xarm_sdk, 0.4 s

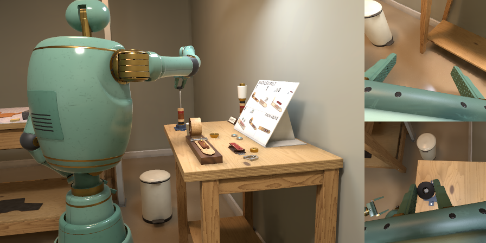R 673 8 1108, 31 50 -81, 85 -52 0, 33. L 295 226 599, 81 -22 -54, -33 -94 -12, 110. Base. Camera -703 -976 1201, 80 57 -17, 57 -82 -4
right.set_servo_cartesian([673.2, 8.1, 1108.1, -180.0, -36.1, 58.7])
right.set_gripper_position(254)
left.set_servo_cartesian([295.5, 225.7, 599.2, -167.9, -56.8, -29.8])
left.set_gripper_position(850)
base.move(0.0, 0.0, 0.0)

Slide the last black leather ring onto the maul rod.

right.set_servo_cartesian([673.0, 7.8, 1094.6, -180.0, -36.1, 58.7])
right.set_gripper_position(169)
left.set_servo_cartesian([295.4, 225.6, 599.3, -167.8, -56.8, -29.8])
base.move(0.0, -0.1, 0.0)
